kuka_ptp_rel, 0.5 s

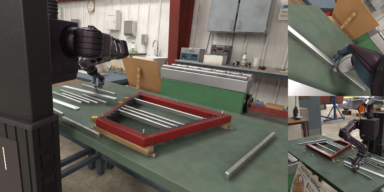R joints 86 -3 -109 80 52 -81 109, 527 110 20, 0 0 -100, 96 -27 0, 9, tips 13 28 105, 20 49 105, 5 50 105, -8 34 55, -18 33 49. Torso joints 654. Base. Camera -539 -609 335, 90 33 -27, 36 -93 7

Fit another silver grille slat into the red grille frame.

PTP_REL {A1 1.89, A2 0.09, A3 -0.14, A4 0.96, A5 1.72, A6 -0.20, A7 0.19}
GRIP(0.0)
SET_thumb({thumb_x 1.0, thumb_y 5.5, thumb_z -3.0})
SET_index({index_x 0.0, index_y -2.4, index_z -1.2})
SET_middle({middle_x -0.9, middle_y -2.7, middle_z -1.1})
SET_ring({ring_x 0.0, ring_y 0.0, ring_z -1.2})
SET_little({little_x 0.2, little_y 0.1, little_z -2.7})
